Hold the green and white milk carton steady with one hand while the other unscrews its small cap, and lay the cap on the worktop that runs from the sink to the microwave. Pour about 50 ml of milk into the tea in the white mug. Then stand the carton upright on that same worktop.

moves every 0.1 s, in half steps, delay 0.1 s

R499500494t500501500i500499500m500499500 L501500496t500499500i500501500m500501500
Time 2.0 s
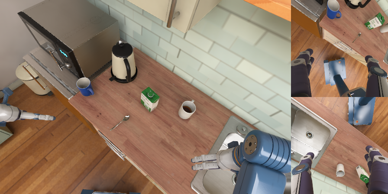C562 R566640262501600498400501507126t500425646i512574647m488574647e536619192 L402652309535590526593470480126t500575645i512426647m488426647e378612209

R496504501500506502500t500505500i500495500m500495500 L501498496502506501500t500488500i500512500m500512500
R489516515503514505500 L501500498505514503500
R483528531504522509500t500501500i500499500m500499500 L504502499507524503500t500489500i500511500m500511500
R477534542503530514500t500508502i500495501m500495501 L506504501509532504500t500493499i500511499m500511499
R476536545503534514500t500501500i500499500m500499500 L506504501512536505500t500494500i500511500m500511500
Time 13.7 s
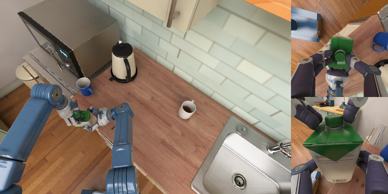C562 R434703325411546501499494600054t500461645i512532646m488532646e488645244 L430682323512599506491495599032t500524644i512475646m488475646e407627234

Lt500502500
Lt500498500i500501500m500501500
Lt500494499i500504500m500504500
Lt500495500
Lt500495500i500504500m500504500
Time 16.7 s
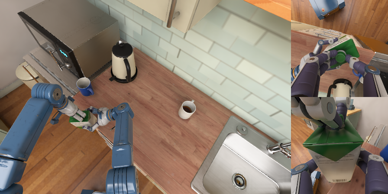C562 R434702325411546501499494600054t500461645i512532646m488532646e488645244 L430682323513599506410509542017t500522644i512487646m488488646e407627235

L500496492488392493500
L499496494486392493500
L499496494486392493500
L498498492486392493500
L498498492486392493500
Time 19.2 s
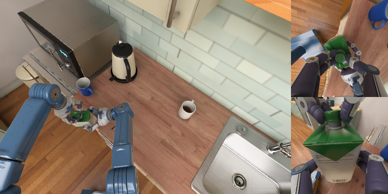C562 R434703325411546501499494600054t500461645i512532646m488532646e488645244 L429681323513599506543489589017t500522644i512487646m488488646e406627234

L500492490
hold
hold
L500498492
L498488490
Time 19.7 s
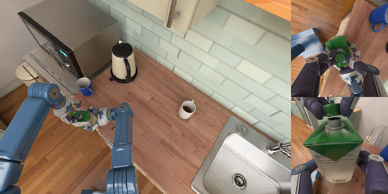C562 R434703325411546502499494600054t500461645i512532646m488532646e488645244 L429679322513599506541489591017t500522644i512487646m488488646e406626234

L496478491
L495468489t500478491i500520491
R503494493 L495466489
R524490496500506502500 L497476488
R549486501499512502500 L498494492500502500500
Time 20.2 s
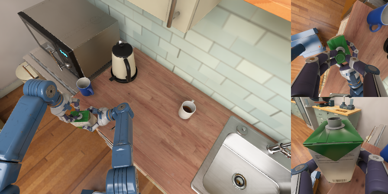C562 R434702325411546501499494600054t500461645i512532646m488532646e488645244 L428674322513599506541489591017t500522644i512488646m488488646e405626234

R577482504499520504500 L500512500503510503500
R596484504497524507500 L498526511506518507500
R604486504497526507500 L497542521511526510500
R604490504499526504500 L497552530513530511500
R601492501499528504500 L497554531515532513500
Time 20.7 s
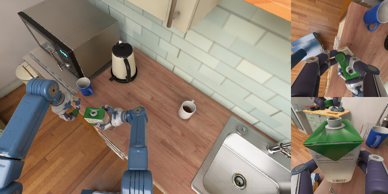C562 R454700328411542516516496599054t500461645i512532646m488532646e501639241 L428678326509599509552488585017t500522644i512488646m488488646e406629237

R602494498499528506500 L495556532515534513500
R602494496501528506500 L497554530513536513500
R602494496503528503500 L497554531513534513500
R602496496503528503500 L495552532515534513500
R601498494503528503500 L493552532515534513500
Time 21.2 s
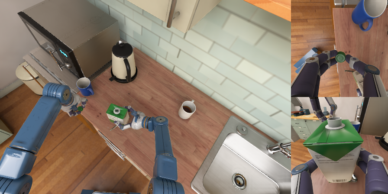C562 R481699329416537539541497591054t500461645i512532646m488532646e521634233 L427692337502598519576486564017t500522644i512488646m488488646e408634242

R602496490503528505500 L493550530515534513500
R604496490505528505500 L495552530513534513500
R606498489505530505500 L496554528513534513500
R602500488505530503500 L498552525515534511500
R603504486503532503500 L497554521515534513500
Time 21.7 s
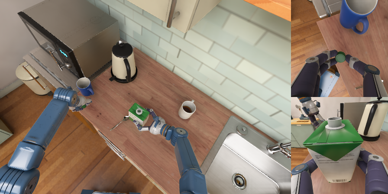C562 R507700329426532560562497578054t500461645i512532646m488532646e542636222 L426706347498595530593490536017t500522644i512488646m488488646e409639246

R601506484503534505500 L495548514513532513500
R601512484501534504500 L497544507511530512500
R597518483499534502500 L500536500510524508500
R576522484496530501500 L501524496508518506500
R554522487494526499500 L498516492505512505500
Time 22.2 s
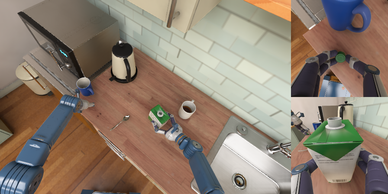C562 R533704327445528579582499557054t500461645i512532646m488532646e560644207 L425719353498592540600498509017t500522644i512488646m488488646e410642248

R533520490493520497500 L498506492
R516518490491514498500
R506514490493510497500
R502508491493506497500
hold
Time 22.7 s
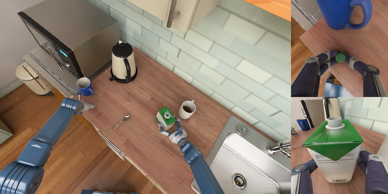C562 R541710327459533585590501544054t500461645i512532646m488532646e564648203 L425722353498591542600500504017t500522644i512488646m488488646e410642248

R504496491
hold
L501498494500502500500
hold
hold
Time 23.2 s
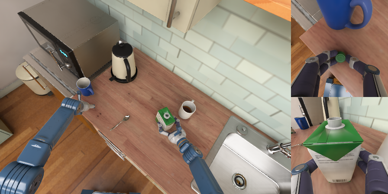C562 R541711326460535585590501543054t500461645i512532646m488532646e564647204 L425722353498591542600500504017t500522644i512488646m488488646e410642248

R504496491t500519497i500485497m500485497 L500496492t500483494i500516493m500514494
Rt500506499i500495499m500495499 Lt500494498i500506498m500505498
Rt500499500i500501500m500501500 Lt500501500i500499500m500499500
R504496493t500497500i500503500m500503500 Lt500503500i500497500m500497500
Rt500496500i500505500m500505500 Lt500504500i500495500m500495500
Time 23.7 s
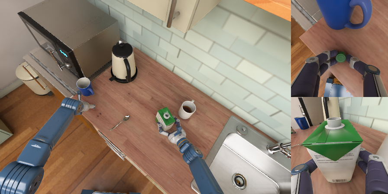C562 R541711326460535585590501543057t500459645i512533647m488533646e564647204 L425722353498591542600500504020t500524645i512487646m488487646e410642248

Rt500486500i500519500m500519500 Lt500517500i500477500m500477500
Rt500485500i500517500m500517500 Lt500527500i500465499m500464499
Rt500492500i500512500m500512500 Lt500519500i500473500m500472500
Rt500501500 Lt500508500i500486500
Lm500496500
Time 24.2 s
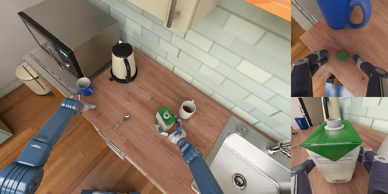C562 R541711327460535585590501543088t500444645i512550647m488550647e563647204 L425721353498591542600500504072t500546645i512458646m488458646e410642248

Lt500499500
Lm500501500
L501496494
hold
L501494494
L501488494502502500500
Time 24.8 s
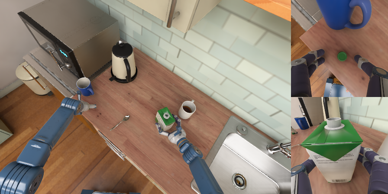C562 R541711326460535585590501543085t500448645i512550647m488550647e563647204 L425721353498591542600500504075t500546645i512455647m488454646e410642248

R504494493 L501476494502506500500
R501490496504500501500 L502454491503514497500
R498486500509500504500 L507434488507520494500
R494484508514502505500 L515416484509526494500
R493482514516502506500 L522408478511528493500
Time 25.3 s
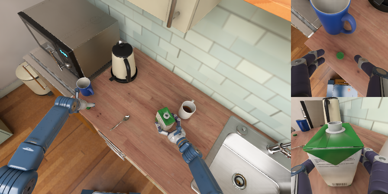C562 R540710328459530586590500543085t500448645i512550647m488550647e563647205 L426711352505589545600498493075t500546645i512455647m488454646e409637245

R490484519518502508500 L529402475511530493500
R491488521516500508500 L536402471511530493500
R492494518511500504500 L542408467511528493500
R493496512 L543412465511528493500
R497496503 L545412463511530493500
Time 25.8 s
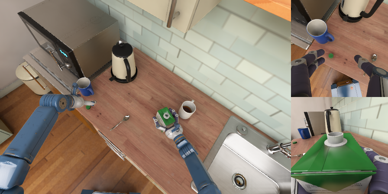C562 R537707334457517589590499543085t500448645i512550647m488550647e558646213 L435686346522583550594495468075t500546645i512455647m488454646e408627234

L546412460511530493500
L548412460513528493500
R505498495 L548414460513528493500
L549416457513528493500
L548416458513528493500
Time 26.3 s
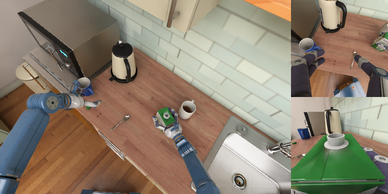C562 R536707335457517589590499543085t500448645i512550647m488550647e557646215 L448664338539576551583495444075t500546645i512455647m488454646e409621224

L548416458513528493500
L547416456513530493500
L547418456512530491500
L547420456512528491500
L547418456515528492500
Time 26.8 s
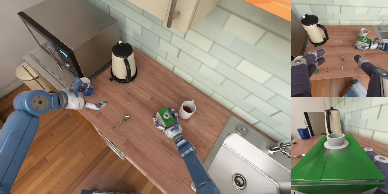C562 R536707335457517589590499543085t500448645i512550647m488550647e557646215 L461642328557567548566498425075t500546645i512455647m488454646e410618217

L545420454515530492500
L545420454514530490500
L543422455514528490500
L538436460513524493500
L529450466511520493500
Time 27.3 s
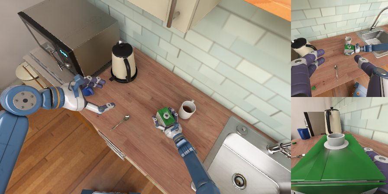C562 R536707335458517589590499543085t500448645i512550647m488550647e557646215 L473621317572557540545505411075t500546645i512455647m488454646e410618217

L517474477
L503492487501504498500
hold
hold
hold
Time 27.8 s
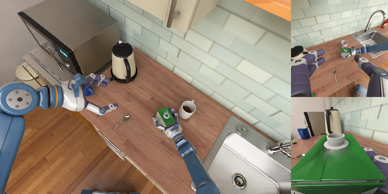C562 R536707335457517589590499543085t500448645i512550647m488550647e557646215 L476615314576555536539507408075t500546645i512455647m488454646e410619219

hold
R504498493
R506498492
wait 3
Rt500507500i500496500m500495500
hold
